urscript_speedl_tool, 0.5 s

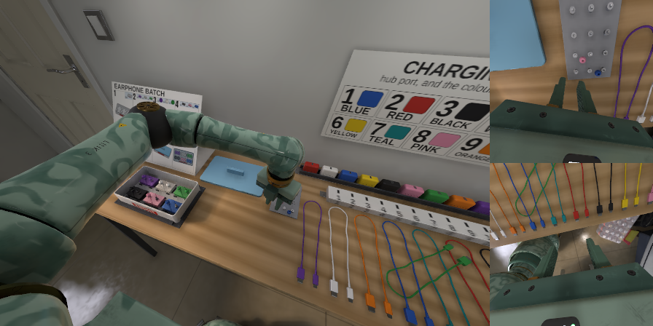R 476 324 -56, 1 100 1, 94 0 -34, 56. L 89 452 278, 0 100 0, 78 0 -62, 23. Base. Camera 1255, 0 70 71, 100 0 0

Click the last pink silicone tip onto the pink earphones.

speedl(in_tool([0.000, 0.000, 0.000, 0.00, 0.00, 0.00]), a=5) # right
rq_move(125) # right
speedl(in_tool([0.026, 0.011, -0.001, 0.00, 0.00, -0.01]), a=5) # left
rq_move(202) # left
set_base([0.000, 0.000, 0.000])
